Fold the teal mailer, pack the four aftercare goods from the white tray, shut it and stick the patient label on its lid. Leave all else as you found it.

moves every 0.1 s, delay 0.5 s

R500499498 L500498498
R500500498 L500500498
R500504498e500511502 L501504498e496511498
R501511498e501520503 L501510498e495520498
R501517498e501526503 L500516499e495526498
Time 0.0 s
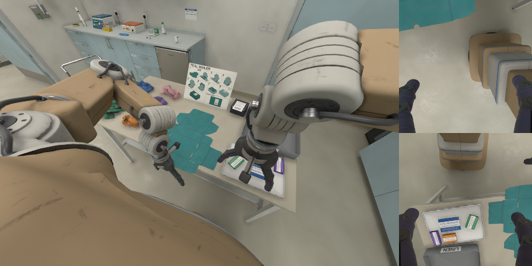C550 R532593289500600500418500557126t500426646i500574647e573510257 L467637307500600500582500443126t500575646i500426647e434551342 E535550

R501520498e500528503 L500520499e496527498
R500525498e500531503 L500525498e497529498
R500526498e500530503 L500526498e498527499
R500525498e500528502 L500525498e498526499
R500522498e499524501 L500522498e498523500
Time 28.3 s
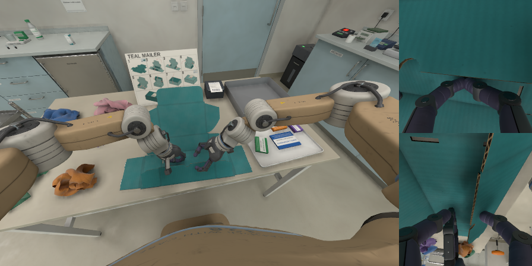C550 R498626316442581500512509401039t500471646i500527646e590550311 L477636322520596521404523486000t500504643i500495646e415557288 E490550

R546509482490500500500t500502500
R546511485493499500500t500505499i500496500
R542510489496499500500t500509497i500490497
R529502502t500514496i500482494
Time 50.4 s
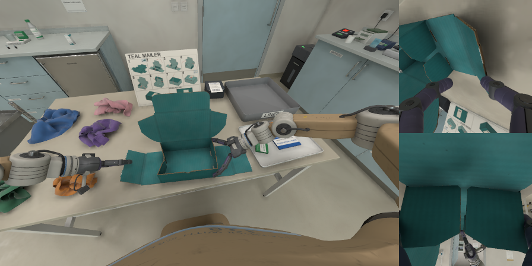C550 R513630322422562490512500401126t500412637i500580642e609558300 L428618311556571543418554519034t500525646i500474647e361548237 E490550

L491527500t500498501i500504500
L501513500t500497499i500506498
L510497501t500496500i500505500
L513484502499499500500t500498499i500503499
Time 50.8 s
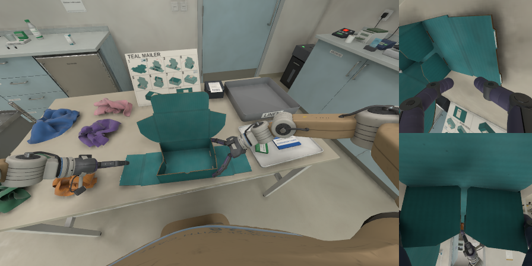C550 R513630322422561490513500401126t500413637i500580642e609559301 L421625310557570542419555519029t500522645i500476647e361550235 E490550

L515479502497498500500t500493498i500506498
L516484504491495499500t500492498e503493516
L517492505484491499500e507494527
L513496505483489500500t500496499i500504499
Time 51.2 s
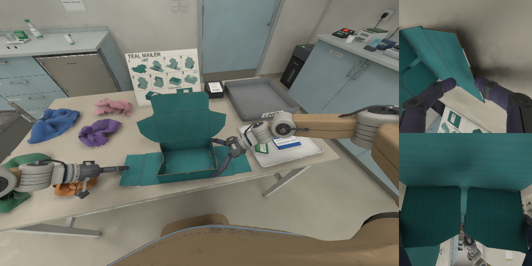C550 R513630322422562490513500401126t500413637i500580641e609558300 L420632311557570542419555519024t500522646i500481646e362553236 E490550

L510496503486491501500t500496499i500505499
L508496502492495502500t500495499i500506499
L507496501497498504500t500495499i500505499
L504496500499500503500t500494498i500505498
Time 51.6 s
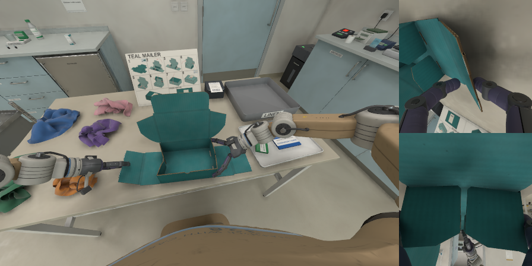C550 R513630322422561490513500401126t500413637i500580641e609558301 L425626312555574539418557509014t500517645i500486644e362550239 E490550

L502497499t500493498i500507498
Lt500492498i500507498
L501497499i500508497
L504491499500500502500t500491497i500510496
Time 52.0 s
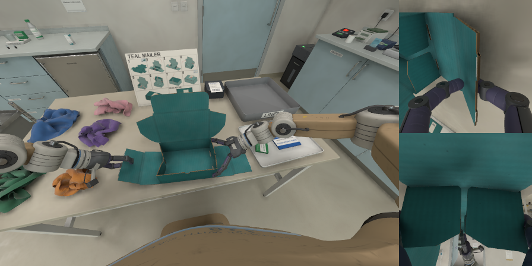C550 R513630322422561490513500401126t500413637i500580641e609558300 L428626313550581532417555491005t500514644i500491643e364549247 E490550

L508483500500500503500
L512477501500500505500t500490496i500510496
L517474501499500507500i500511495
L523473502498500510500i500512494
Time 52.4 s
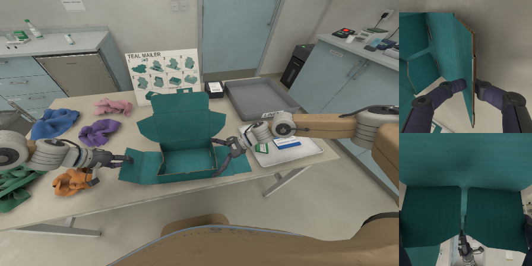C550 R513630322422561490513500401126t500413637i500580641e609558300 L429625313548582531416553491000t500510644i500495643e365548249 E490550

L528472503498500512500i500513494
L533474503499500513500
Re497503501 L538476503499500514500e545471550
L541481504499500513500e554468548
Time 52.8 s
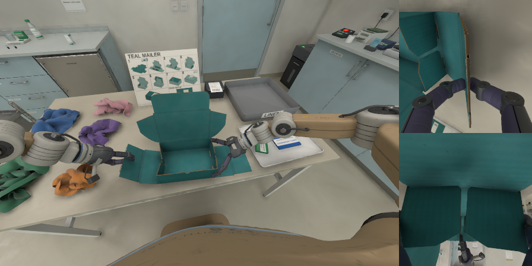C550 R513630322422561490513500401126t500413637i500580641e609558300 L433617314542585531412547490000t500509644i500494643e367544253 E490550

L540487504498500512500e558466540
L536492503498500510500e556470530
L530494502499500509500e551475521
L517496500500500505500e530486510
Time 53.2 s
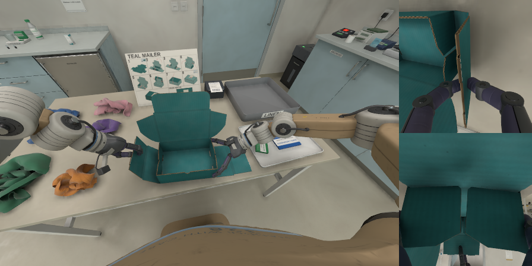C550 R513630322422561490513500401126t500413637i500580641e609559300 L446607315527592529405531490000t500509644i500494644e380535271 E490550

R500503497 L506498499i500515492
L500499499
hold
Lt500492497i500514493
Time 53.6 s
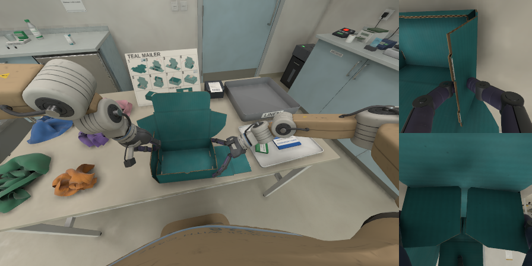C550 R513630321422561490513500401126t500413637i500581641e608559300 L460604317512596527402515489000t500509644i500493645e402522284 E490550

L501497499501501495500t500493498i500512494
L502497499501501490500t500495498i500509495
L502496499501500486500t500498499i500503498
L503496500502500484500t500501500i500500499
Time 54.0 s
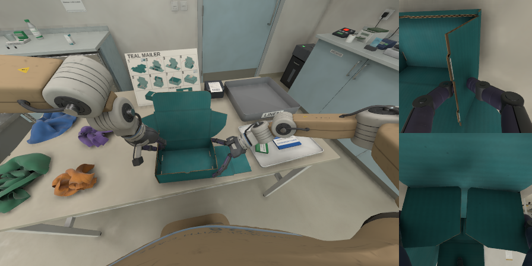C550 R513630321422561490513500401126t500413637i500581641e609559300 L461604317510596527402514489000t500509644i500493645e406520285 E490550

L504496500502501481500t500503500i500499499
L503498499502501477500t500500499i500501499
L503499499503500471500t500500499i500500499
L504500499504500468500t500503499i500495499
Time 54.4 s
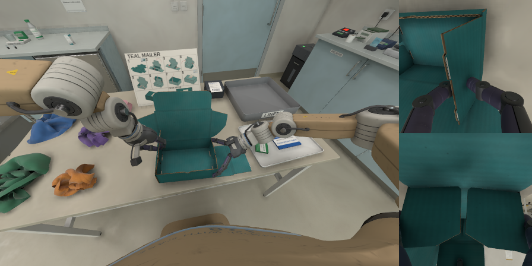C550 R513630322422561490513500401126t500413637i500581641e609559300 L462603317521594528404525490001t500509644i500492645e398523283 E490550

L503502499504500469500t500503500i500495499e465541460
L500506499503500474500t500502500i500495498
L494511499502500484500t500503500
L491514498501500495500t500506501i500494501
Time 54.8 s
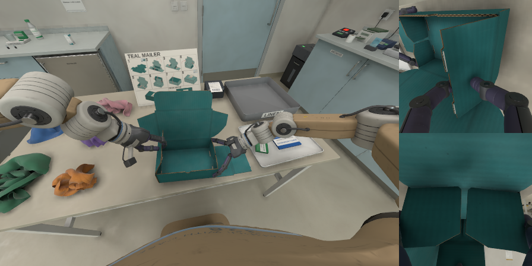C550 R513630322422561490513500401126t500413637i500581641e609558300 L464602317549582530416553491015t500518645i500486647e382535273 E490550

L490517497499500507500t500507501
L489519497498500514500t500507501i500498501
L490519498499501506500
L491518498501500494500t500503500i500499500
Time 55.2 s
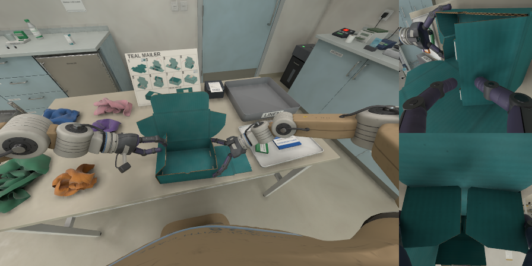C550 R513630322422561490513500401126t500413638i500581641e609559300 L464603317573560534439579493026t500522645i500479646e371548259 E490550

L492517497501500489500t500502501
L496516497500500492500t500510503i500497500
L502513498499500502500t500516505
L507511498498500512500t500525506i500496500
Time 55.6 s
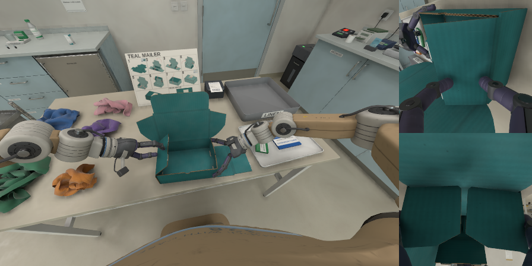C550 R513630322422561490513500401126t500413638i500581641e608559300 L460611317567567533431572493035t500526645i500475647e371549260 E490550

L510511498497500519500t500530507i500497499
L511515498497499521500t500535507i500496500
L512520500499498523500t500541507i500494500e530489539
L512525503502497525500t500544507i500498500
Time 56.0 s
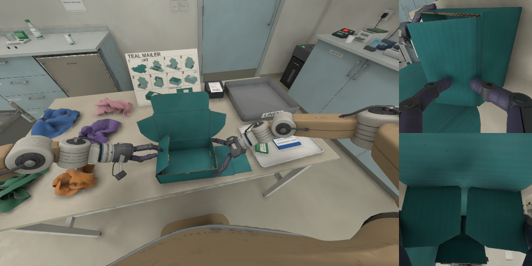C550 R513630322422562490513500401126t500413638i500581641e609559301 L458614317574558534440580494025t500513641i500471647e369553256 E490550

L509531508508494526500t500549508i500501500
R500500500500500500500 L500500501500500500500t500551510i500504500
L498496497t500552513
R498500500 Lt500548508
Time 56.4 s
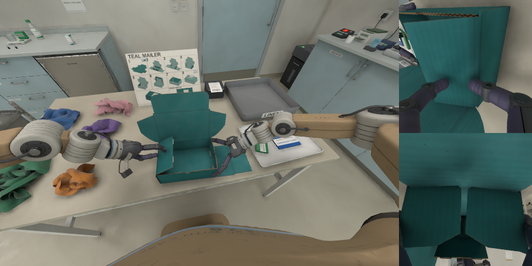C550 R513630322422562490513500401126t500413638i500581641e609559301 L460616318553577535420559492028t500512638i500467646e377547268 E490550

hold
hold
Lt500537503
L498513498499500500500t500523504
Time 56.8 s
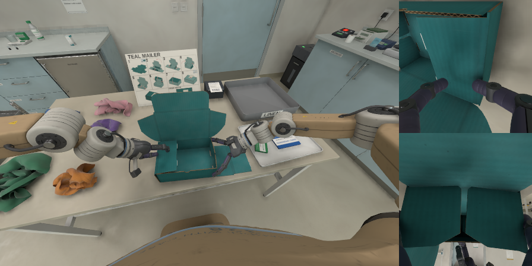C550 R512630323421561491512500401126t500413638i500581641e608559301 L460614319545581537414551492039t500525642i500469646e379543272 E490550

R499502497500498500500 L496509497496501503500t500504503i500509498
R499504496499498499500 L493506495493502506500t500501502
R499504495499498499500 L487505493494502502500t500502502
L480506492497502497500t500505503i500497501
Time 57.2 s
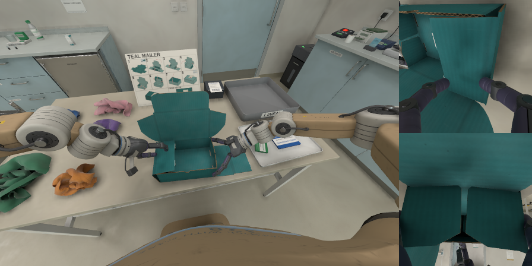C550 R513630323422561491512500401126t500413638i500581641e608559301 L460613319545581537414551492040t500527643i500470646e380543272 E490550

L474510492499501492500t500507504
L474512493500500490500t500508504i500496502
L475514493501500488500t500507503i500498501
R499504496 L479512495501500489500i500498501
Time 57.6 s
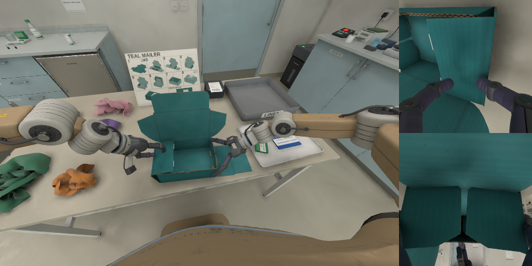C550 R513630322422561490513500401126t500413638i500581641e608559300 L459614318541586532411546491029t500523643i500477645e382541273 E490550

L486508497501500492500
Lt500500499
L499500499t500498499
Lt500497499
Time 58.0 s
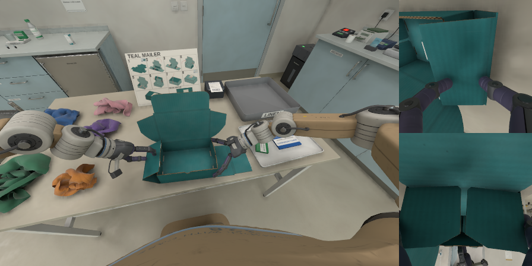C550 R513630322422562490513500401126t500413637i500580641e609558300 L448618316551580531418556491037t500528647i500474646e371546260 E490550

hold
Lt500501500i500498500
L500501498501500496500
L500503497501499492500t500505500i500495500e496505491
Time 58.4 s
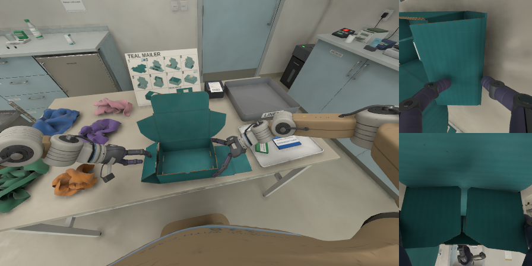C550 R513630322422562489514500401126t500413637i500580641e609558300 L444620315557576531422562492041t500530647i500472647e368548255 E490550

L499505497501499489500
L499505497502499488500t500505500i500494500
L499505497502499487500
L500504497502499487500t500500499i500499500
L502503499502500486500t500499500i500502500
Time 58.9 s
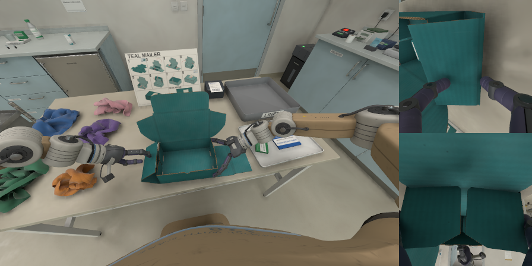C550 R513630322422561489513500401126t500413637i500580641e608558300 L444620315560574532424565492043t500529646i500470647e367549253 E490550

L505502500502500484500t500496500i500504500
L507500500502500485500i500505500
L509498499502500490500t500497500i500505500
L515492501500500503500i500505500
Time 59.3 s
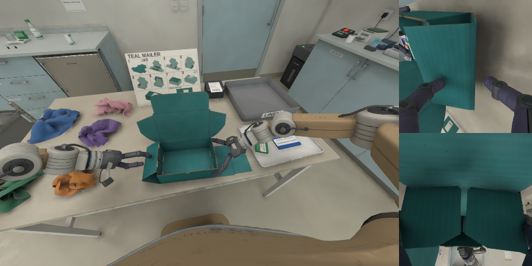C550 R513630322422562489514500401126t500413637i500580641e608559301 L444623314571562534437577492055t500535646i500463647e366554248 E490550

L521488502498499516500t500497499i500505499
L527488503497500526500t500501500i500503500
L530492502497500531500t500504500i500499500e521474548
L526499504499498532500
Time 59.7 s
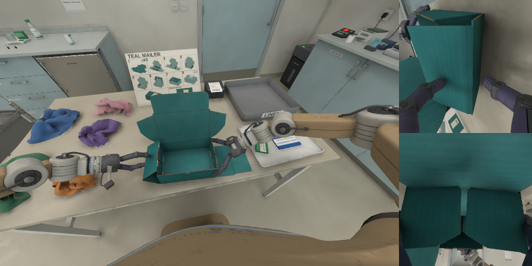C550 R513630322422562489514500401126t500413637i500580641e608559301 L446623314582545535454589494049t500531646i500465647e367560246 E490550

L520507507502496533500t500501500i500500499
L512514509508493531500
L506519511513492528500t500495499i500507499
L503518509514493523500t500493499i500510499
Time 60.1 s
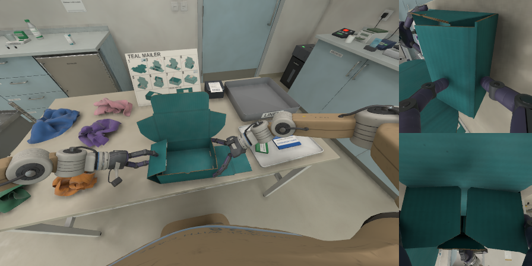C550 R513630322422562489514500401126t500413637i500580641e608559301 L455620316569564534434575492044t500530646i500469647e371553258 E490550

L500516506513495520500
L499513504510496516500
L498512503508497513500t500496499
L497509501506498509500t500494499i500509499
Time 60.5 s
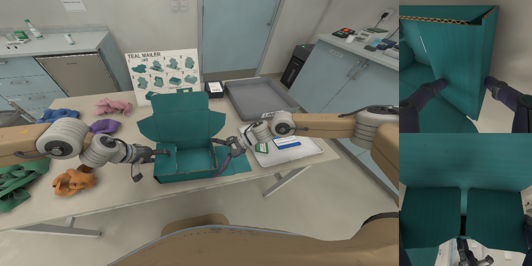C550 R513630322422562489514500401126t500413637i500581641e608559301 L461623318537584540411544490050t500534646i500467646e385547275 E490550

L496506499504499505500t500493499i500509499
L496505498503499503500t500492499i500510498
L496505498502498504500t500492499i500511498e512503504
L497504498501499505500t500492498i500513497e517499504
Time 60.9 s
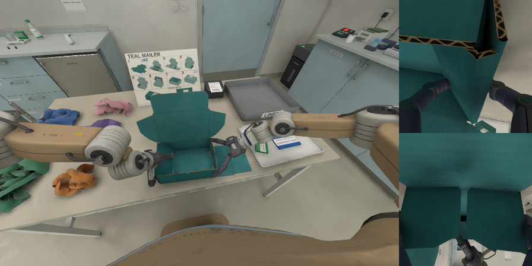C550 R513630322422561489514500401126t500412637i500581641e608559301 L461629322510581557403520489040t500529645i500472646e403550286 E490550

L497502498501499506500t500491498i500513497e519496506
L497502498501500506500t500491498i500512497
L498501498500500506500t500490497i500512496e517496504
L498501497500500506500t500490497i500512496
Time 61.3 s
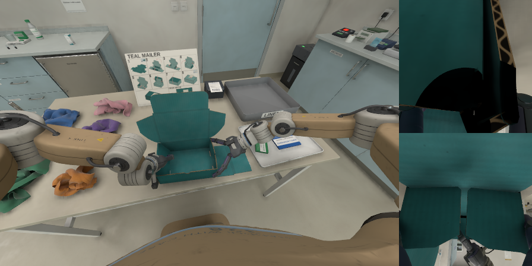C550 R513630322422561489514500401126t500412637i500581641e608559301 L460632323502577564401512489027t500523645i500478645e412552288 E490550

L498501498500499506500t500489497i500512496e520494504
L498500498t500489497i500511496
L498500498t500489496i500513495e506494501
Lt500488495i500515493
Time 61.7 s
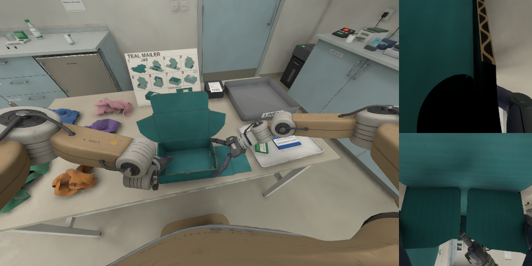C550 R513630322422561489514500401126t500412637i500581641e608559300 L458633322495576565401503489011t500516643i500488644e419551290 E490550

Lt500487495i500518492
Li500519491
Lt500486494i500520491
Rt500510505i500484506 L499501498t500485493i500522489
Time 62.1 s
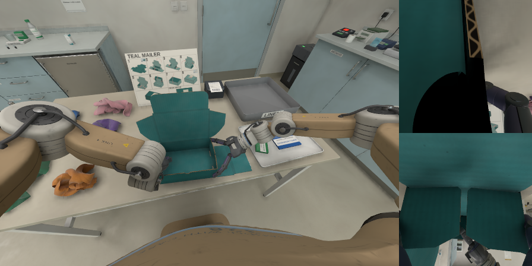C550 R513630322422561489514500401126t500412637i500581641e608559301 L457633322490575565401497488004t500512643i500491643e425549291 E490550

Rt500507504i500488505 L499503498500500500500t500487494i500520491e501500500
Rt500506503i500491504 L499506498501500500500t500491496i500515494e505500500
Rt500505503i500493503 L499508498502500500500t500493497i500511496e507502500
Rt500505503i500494503 L499511498502500500500t500495499i500508498e506505500
Rt500504503i500496502 L499512498502500500500t500496499i500506499e505507500
L498513499502500500500t500496499i500506498
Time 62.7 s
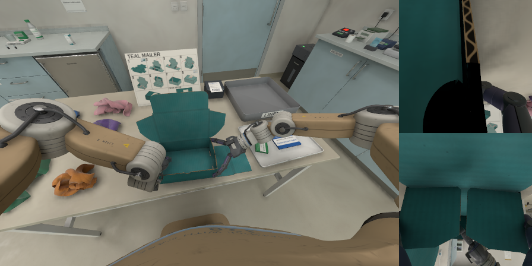C550 R513630322422561489514500401126t500412637i500581641e608559301 L457633322490575565401497488003t500511644i500491644e425548291 E490550

Ri500497502 L498514499503500501500t500496499i500505498
Rt500505503 L498516500505500501500t500497499
L498516501i500504499
Ri500497501 L497517501507499501500i500503499
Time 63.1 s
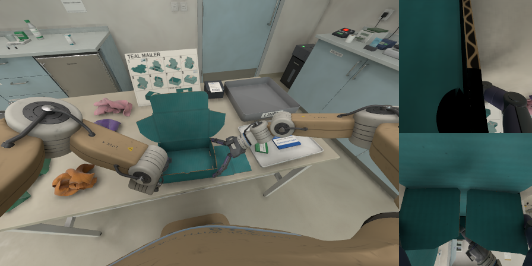C550 R512631322422562489514500401126t500411636i500581641e607559301 L457634323490573567401497488004t500512644i500491644e428548292 E490550

R499499500500500500500 L499499500500500500500
hold
R499498499t500505503i500495503 L498500502
Li500504499
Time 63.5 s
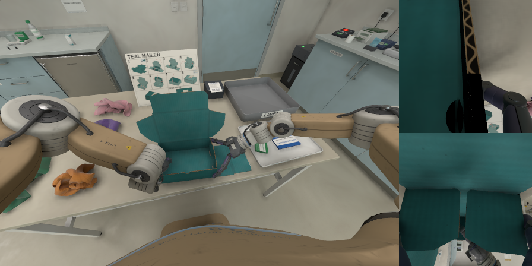C550 R512631322422562489514500401126t500410636i500582641e607559301 L458635323491575565401497490005t500513645i500491644e426547292 E490550

hold
L499500498503499501500
L499501498504499502500t500496499e515504499
L499502498505499503500
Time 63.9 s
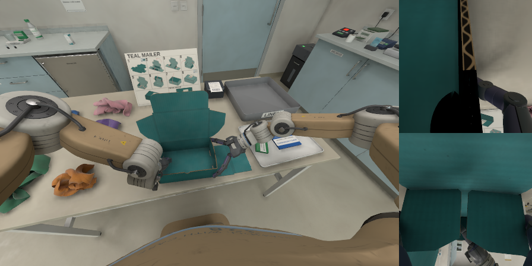C551 R513631322422562489514500401126t500411637i500583640e608559300 L458635322492577563401497490005t500513645i500491644e426545291 E490550

L499505498506499503500i500505498
L499508499507499502500
L499511499508499501500t500496499i500505499
L499513499508499501500
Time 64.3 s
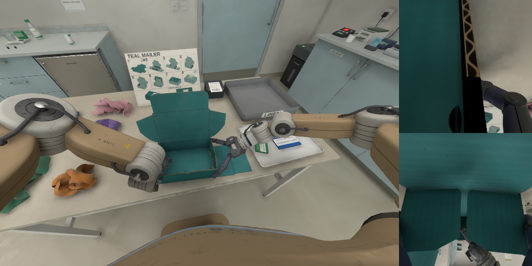C550 R513631322422562489514500401126t500411637i500583641e608559300 L458635322490575565401496489005t500513645i500490645e428546291 E490550

L498514500509498502500
L496514501
L496515501
L496515502510499502500
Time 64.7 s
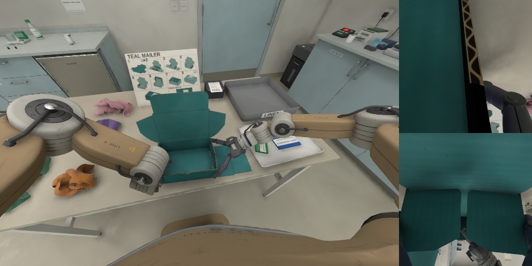C550 R513631322422562489514500401126t500411637i500583641e608559300 L458635322490574567401496490006t500513646i500491645e430547291 E490550

hold
hold
hold
L494511501
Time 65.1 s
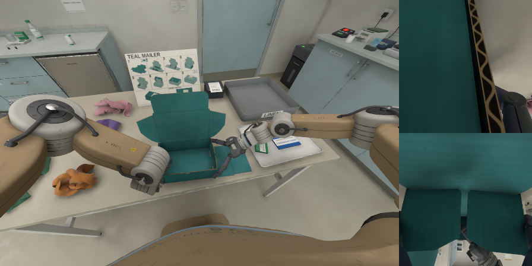C550 R513631322422561489514500401126t500411637i500583641e607559301 L458635322489574566401495490006t500515646i500492645e430547292 E490550

hold
Ri500493504
Ri500492504 Li500499501
hold
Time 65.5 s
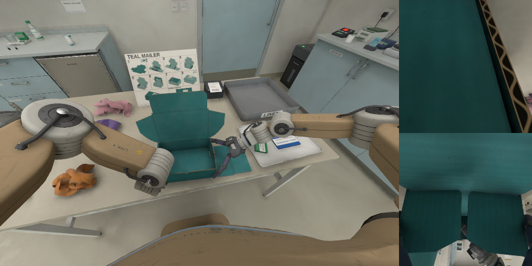C550 R512631322422561489514500401126t500412637i500584641e606559301 L458636323486572567401492487006t500516647i500493645e433549292 E490550

R499500500t500505503i500487505 L497507499505502498500t500496498e504505499
R499502500t500509504i500480507 L499503499504501500500t500499500i500501500e510503499
L500497498504500500500t500502500i500498500e511500500
R499500499t500509504i500480507 L500490498t500504500i500496500e510494500
L498487498502502498500i500496500e500487501
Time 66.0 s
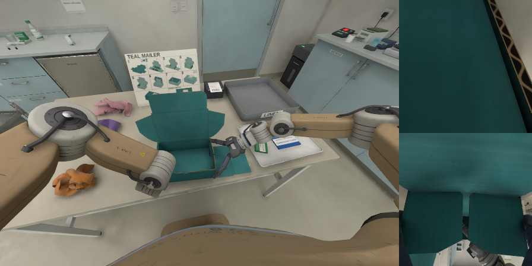C550 R512631322422561489514500401126t500413638i500584641e607559301 L458637323485571569401492487004t500516647i500495643e434550291 E490550

Rt500509505 L496488497498502495500e483483502
Ri500481507 L495491497496502494500t500499500i500495502
Li500495502
Li500496501
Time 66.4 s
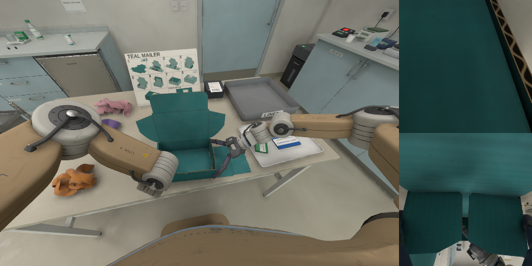C550 R512631322422562489514500401126t500415638i500583641e607559301 L458636322484571569401491485008t500519647i500494643e438548291 E490550

Li500497501
Lt500499499i500497501
Li500497501
Li500497501
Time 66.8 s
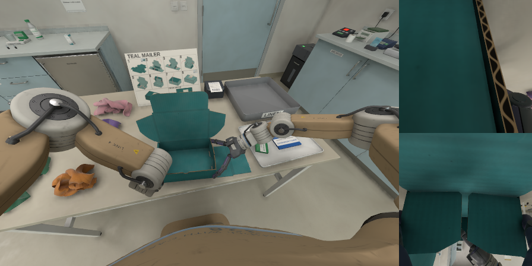C550 R513631321422562489514500401126t500413638i500582641e608559300 L457632322489573567401497488015t500520647i500489644e432542292 E490550

L498499497
hold
hold
hold
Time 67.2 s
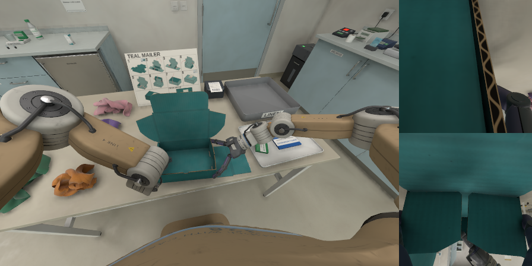C550 R513631321422562489514500401126t500413638i500582641e608559300 L457632322490573567401497488018t500519646i500484646e432542291 E490550

Rt500508504i500482507 L499500502498501500500t500499500i500502500
Rt500506503i500485506 L498501504497502500500t500496499i500506498
Rt500505503i500487506 L498502503t500495500i500504500
Rt500504503i500489505 L499503500500501499500i500504501
L500504498t500496501
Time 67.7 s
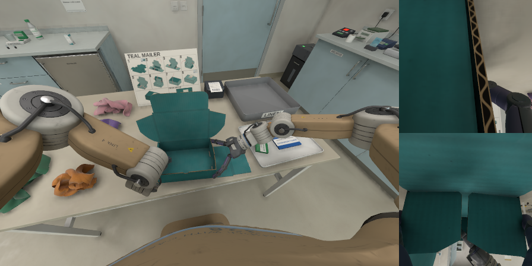C550 R513631321422562489514500401126t500413638i500582641e608559300 L457632321490573567401497488019t500519646i500483646e432542291 E490550

Rt500504502i500490504 L500504498502501500500t500496500i500504500
Ri500491504 L500505498t500497499i500505498
L500506498502500500500t500495497i500508496
L499508498503500500500i500507497
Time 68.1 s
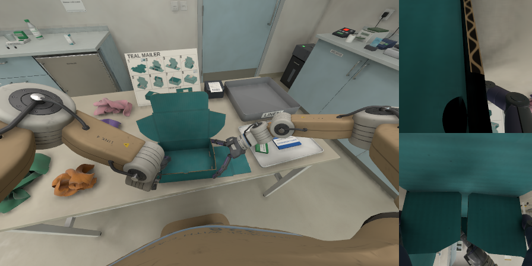C550 R513631321422562489514500401126t500413638i500582641e608559300 L457633323491575565401496490012t500515645i500486645e428541292 E490550

Ri500492504 L499511499504500500500t500494498i500508497
L499512499
L499514499505499501500
Ri500492503 L498514500506499501500
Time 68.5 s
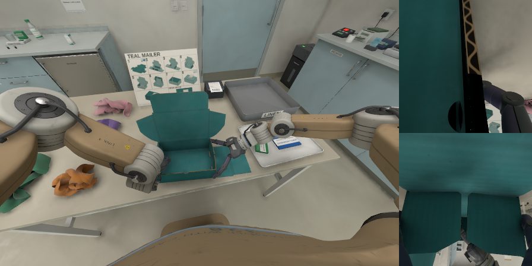C550 R513631321422562489514500401126t500412637i500582641e607559301 L457634323492574567400497491007t500512646i500489646e428544292 E490550

L498515501
L498515501507499501500
hold
L498515501
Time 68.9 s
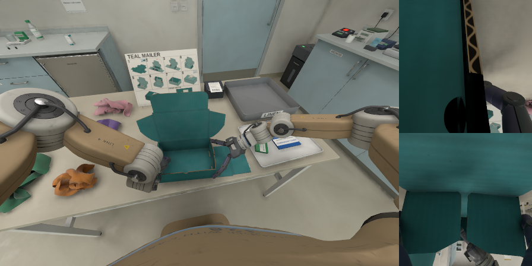C550 R512632322422561489514500401126t500412637i500582642e607559301 L457635324492574566400497491005t500512646i500491646e427543292 E490550

hold
hold
hold
hold
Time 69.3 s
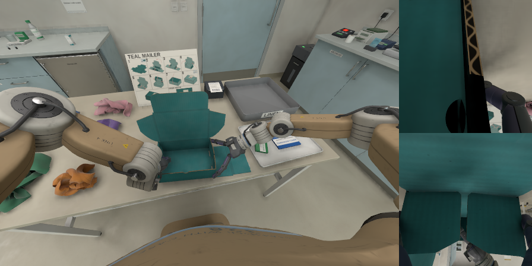C550 R513632322422562489514500401126t500412637i500582641e607559302 L457635324493575566400497492005t500513646i500491645e427543292 E490550

R499499500
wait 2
R499499498t500502501i500496502 L498511500506498501500t500492497i500508497
R499499497500500500500t500499500i500499500 L498507499504498501500t500491497
R500499496t500499499i500501499 L497501499503498501500
L498497499502499501500i500509496
L498496499
R499498498 L499497499e504499501
